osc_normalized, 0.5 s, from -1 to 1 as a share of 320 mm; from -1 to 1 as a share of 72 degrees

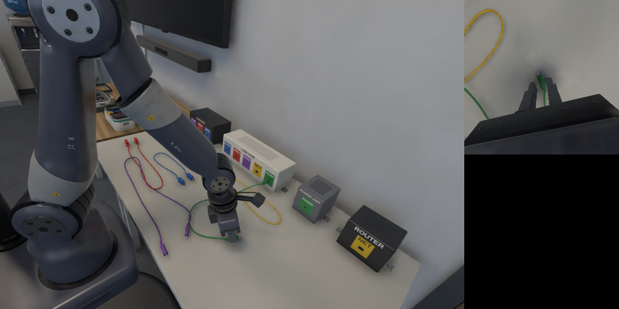R 390 -182 30, 21 -12 -97, -52 -85 0, 23. Base. Camera 95 -448 550, 58 60 -55, 76 -65 10

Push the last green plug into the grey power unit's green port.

[0.000, -0.004, -0.052, 0.000, 0.001, 0.017, 0.59, 0.000, 0.000, 0.000]
